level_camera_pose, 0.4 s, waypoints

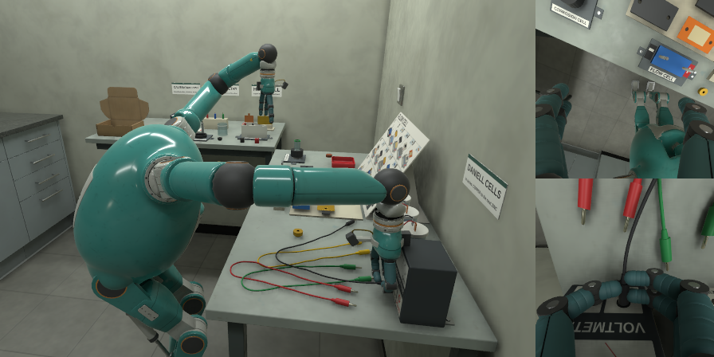R 256 505 647, 6 100 -1, 8 0 100, 3, tips 0 -11 129, 12 8 129, -12 9 131. L -1 292 1432, -1 100 0, 22 0 -98, 126, tips 0 75 145, 12 -74 147, -12 -74 147. Base. Camera 535, 0 37 93, 100 0 0
R564626412506600499508500600003t500500500i500500500m500500500 L500573608499600500522500402126t500500500i500500500m500500500 B500500500

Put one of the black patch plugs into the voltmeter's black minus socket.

R568626412506600500508500600000t500520485i500485491m500482488 L500573608500600500522500402126
